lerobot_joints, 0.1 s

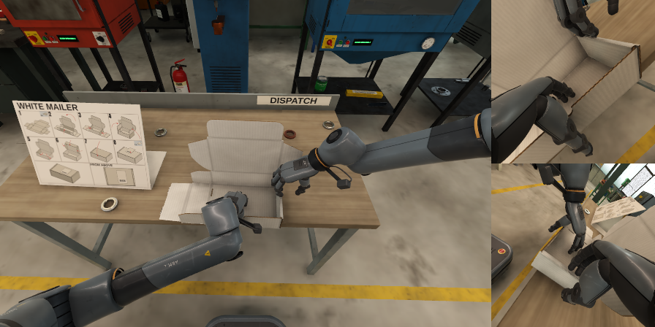R joints 92 64 -132 100 -10 25 74, 490 -136 898, 1 -1 -100, 6 100 -1, 36, tips 16 20 123, 26 73 125, 6 73 124, -15 73 121. L joints 14 31 -61 113 -4 -72 60, 443 23 821, -3 1 -100, -98 20 3, 91, tips 17 7 124, 28 -100 125, 6 -101 125, -17 -100 121. Torso joints 715. Base. Head 0 50. Camera 125 0 1465, 64 0 -77, 0 -100 0
{"right_j1.pos": 92.3, "right_j2.pos": 64.2, "right_j3.pos": -131.7, "right_j4.pos": 100.1, "right_j5.pos": -9.9, "right_j6.pos": 25.1, "right_j7.pos": 74.1, "right_grip.pos": 38, "right_thumb_x.pos": 16.4, "right_thumb_y.pos": 19.9, "right_thumb_z.pos": 123.5, "right_index_x.pos": 25.9, "right_index_y.pos": 73.0, "right_index_z.pos": 124.5, "right_middle_x.pos": 5.6, "right_middle_y.pos": 72.7, "right_middle_z.pos": 124.5, "right_ring_x.pos": -14.9, "right_ring_y.pos": 73.1, "right_ring_z.pos": 121.1, "left_j1.pos": 13.7, "left_j2.pos": 31.0, "left_j3.pos": -61.0, "left_j4.pos": 113.1, "left_j5.pos": -3.6, "left_j6.pos": -72.2, "left_j7.pos": 60.2, "left_grip.pos": 95, "left_thumb_x.pos": 17.3, "left_thumb_y.pos": 7.2, "left_thumb_z.pos": 123.6, "left_index_x.pos": 28.5, "left_index_y.pos": -100.0, "left_index_z.pos": 124.7, "left_middle_x.pos": 5.6, "left_middle_y.pos": -100.5, "left_middle_z.pos": 124.5, "left_ring_x.pos": -17.4, "left_ring_y.pos": -100.5, "left_ring_z.pos": 121.2, "t1.pos": 714.6, "forward.pos": 0.0, "left.pos": 0.0, "turn_left.pos": 0.0, "pan.pos": 0.0, "tilt.pos": 50.0}

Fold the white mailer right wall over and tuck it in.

{"right_j1.pos": 89.7, "right_j2.pos": 62.8, "right_j3.pos": -130.6, "right_j4.pos": 98.1, "right_j5.pos": -9.3, "right_j6.pos": 24.7, "right_j7.pos": 72.8, "right_grip.pos": 38, "right_thumb_x.pos": 16.6, "right_thumb_y.pos": 20.0, "right_thumb_z.pos": 123.5, "right_index_x.pos": 26.2, "right_index_y.pos": 72.9, "right_index_z.pos": 124.5, "right_middle_x.pos": 5.6, "right_middle_y.pos": 72.3, "right_middle_z.pos": 123.7, "right_ring_x.pos": -14.9, "right_ring_y.pos": 72.7, "right_ring_z.pos": 121.3, "left_j1.pos": 14.1, "left_j2.pos": 30.7, "left_j3.pos": -60.9, "left_j4.pos": 112.0, "left_j5.pos": -1.4, "left_j6.pos": -72.3, "left_j7.pos": 59.5, "left_grip.pos": 93, "left_thumb_x.pos": 17.5, "left_thumb_y.pos": 7.2, "left_thumb_z.pos": 123.6, "left_index_x.pos": 28.0, "left_index_y.pos": -99.9, "left_index_z.pos": 124.8, "left_middle_x.pos": 5.6, "left_middle_y.pos": -96.9, "left_middle_z.pos": 126.2, "left_ring_x.pos": -17.7, "left_ring_y.pos": -100.2, "left_ring_z.pos": 121.1, "t1.pos": 714.2, "forward.pos": 0.0, "left.pos": 0.0, "turn_left.pos": 0.0, "pan.pos": 0.0, "tilt.pos": 50.0}
